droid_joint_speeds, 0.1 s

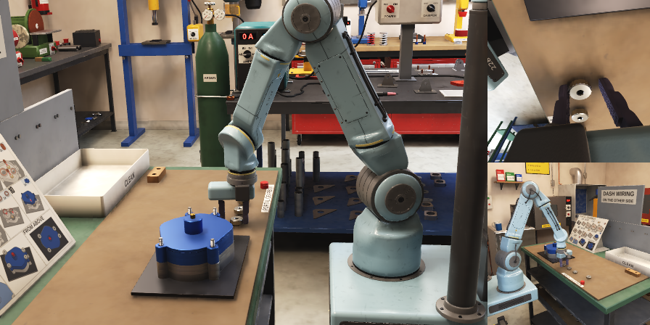R joints -17 19 -30 138 15 30 -138, 383 -52 25, 1 0 -100, 99 14 1, 42. Torso joints 468. Base. Camera 203 1221 563, 13 -95 -30, -99 -13 -3

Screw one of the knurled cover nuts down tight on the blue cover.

[0.00, 0.00, 0.00, 0.00, 0.00, 0.00, 0.00, 0.96, 0.000, 0.000, 0.000, 0.00]
